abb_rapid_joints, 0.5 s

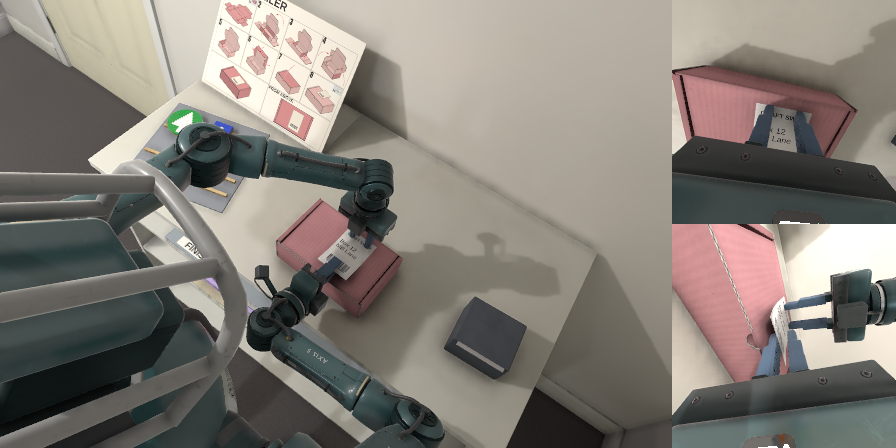R joints 47 17 -97 108 -31 -95 5, 455 -2 89, 97 -1 -25, 25 0 97, 12. L joints 84 2 -99 54 90 -78 52, 553 -3 83, 1 -1 -100, -1 -100 0, 30. Torso joints 431. Base. Camera 65 -217 968, 46 26 -85, 62 -78 9
T_ROB_R: MoveAbsJ [46.5,16.7,-96.7,107.8,-30.5,-94.6,5.1], vmax, fine, tool0;
T_ROB_R: g_MoveTo 12.0;
T_ROB_L: MoveAbsJ [83.6,2.0,-99.0,54.3,89.9,-78.2,52.4], vmax, fine, tool0;
T_ROB_L: g_MoveTo 29.6;
Set_torso [431.0];
Set_base [0.0,0.0,0.0];

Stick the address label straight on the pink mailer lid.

T_ROB_R: MoveAbsJ [45.0,19.0,-98.0,113.5,-32.8,-98.2,4.0], vmax, fine, tool0;
T_ROB_L: MoveAbsJ [83.1,2.0,-99.2,54.0,89.7,-77.6,52.1], vmax, fine, tool0;
T_ROB_L: g_MoveTo 29.5;
